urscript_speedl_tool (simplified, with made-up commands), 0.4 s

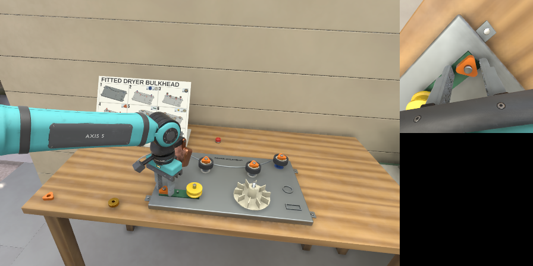R -95 555 583, 0 100 0, -81 0 58, 41. Camera 595, 2 50 86, 100 -4 0

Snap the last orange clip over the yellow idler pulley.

speedl(in_tool([0.003, 0.004, -0.027, 0.00, 0.00, 0.00]), a=5)
rq_move(160)
